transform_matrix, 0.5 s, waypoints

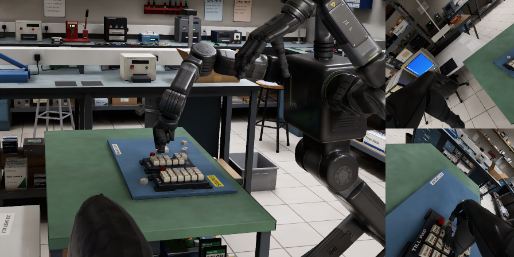R 531 -116 53, 0 0 -100, 0 -100 0, 5, tips 18 32 106, 18 60 108, 7 45 62, -10 42 56, -22 41 51. L 420 443 412, 0 0 -100, -100 0 0, 96, tips 15 12 123, 21 -106 124, 4 -106 125, -13 -107 122, -28 -104 102. Base. Camera 909 1575 589, -27 -93 -25, -96 27 4
right matrix: 1.000 0.001 0.001 0.531 0.001 -1.000 -0.003 -0.116 0.001 0.003 -1.000 0.053; gripper: 0.005; thumb: 0.018 0.032 0.106; index: 0.018 0.060 0.108; middle: 0.007 0.045 0.062; ring: -0.010 0.042 0.056; little: -0.022 0.041 0.051
left matrix: 0.001 -1.000 -0.003 0.420 -1.000 -0.001 -0.001 0.443 0.001 0.003 -1.000 0.412; gripper: 0.096; thumb: 0.015 0.012 0.123; index: 0.021 -0.106 0.124; middle: 0.004 -0.106 0.125; ring: -0.013 -0.107 0.122; little: -0.028 -0.104 0.102
base: 0.000 0.000 0.000

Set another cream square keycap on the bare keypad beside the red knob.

right matrix: 1.000 0.027 -0.004 0.531 0.027 -1.000 0.004 -0.116 -0.004 -0.004 -1.000 0.042; gripper: 0.009; thumb: 0.018 0.030 0.107; index: 0.018 0.063 0.108; middle: 0.007 0.044 0.063; ring: -0.011 0.042 0.057; little: -0.021 0.041 0.051
left matrix: 0.001 -1.000 -0.001 0.420 -1.000 -0.001 -0.002 0.443 0.002 0.001 -1.000 0.411
